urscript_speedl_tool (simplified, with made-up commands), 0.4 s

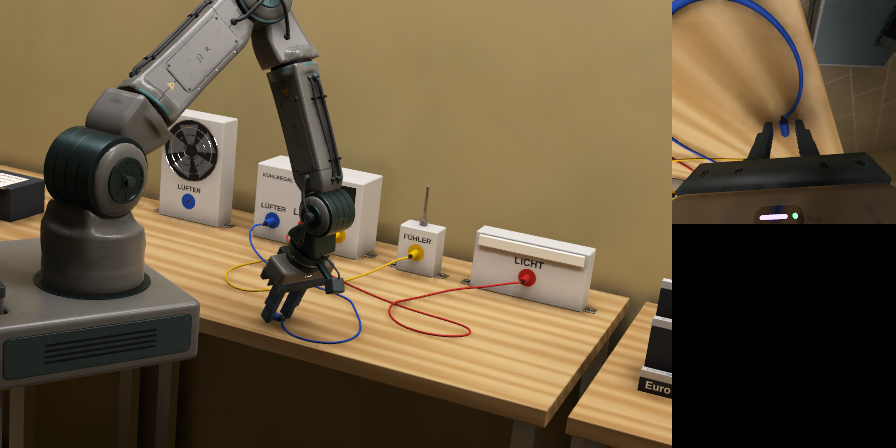R -36 668 1776, -30 90 32, -74 -1 -67, 31. Base. Camera 684, 3 27 96, 100 -9 0

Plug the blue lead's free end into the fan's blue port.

speedl(in_tool([-0.001, 0.001, 0.001, 0.00, 0.00, 0.00]), a=5)
rq_move(254)
set_base([0.000, 0.000, 0.000])
